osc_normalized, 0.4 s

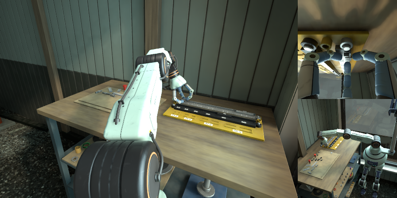R 38 -683 30, -50 -2 -87, -43 -86 27, 22, tips 0 -22 131, 19 11 132, -11 7 131. Base. Camera -182 171 414, 43 -81 -40, -88 -47 0

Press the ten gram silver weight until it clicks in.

[0.015, -0.001, 0.097, 0.002, -0.194, 0.000, 0.63, 0.000, 0.011, 0.004, 0.001, 0.008, 0.000, -0.043, 0.024, 0.007, 0.000, 0.000, 0.000]
